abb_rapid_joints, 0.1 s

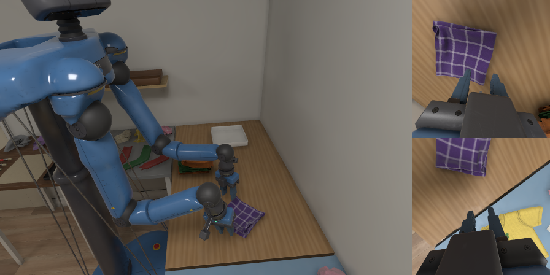R joints 18 -3 121 11 -105 -75, 443 -287 151, 27 11 -96, 85 -49 18, 28. L joints -33 22 81 1 -98 -106, 503 -67 101, 6 -6 -100, -64 76 -8, 42. Torso joints 705. Camera 319 -837 895, 10 84 -53, 99 -15 -5
T_ROB_R: MoveAbsJ [17.8,-2.6,121.2,11.5,-105.2,-74.9], vmax, fine, tool0;
T_ROB_R: g_MoveTo 28.3;
T_ROB_L: MoveAbsJ [-33.3,22.4,80.7,0.9,-98.3,-106.2], vmax, fine, tool0;
T_ROB_L: g_MoveTo 42.0;
Set_torso [705.3];

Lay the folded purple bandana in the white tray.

T_ROB_L: MoveAbsJ [-33.5,22.0,77.8,0.9,-95.0,-106.0], vmax, fine, tool0;
